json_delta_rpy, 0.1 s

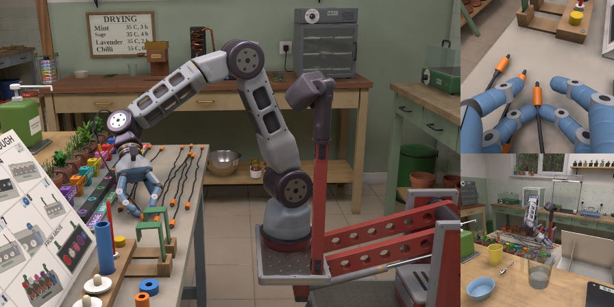R 689 340 828, -29 71 -64, 93 38 0, 30, tips 18 -23 147, 18 23 146, -18 9 144, -18 -9 144. Base. Camera 437 1382 1295, 3 -95 -30, -100 -2 -2

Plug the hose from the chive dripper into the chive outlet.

{"arm": {"position": {"x": 0.5, "y": -5.1, "z": 13.9}, "rotation": {"roll": -1.3, "pitch": -1.7, "yaw": 1.5}}}
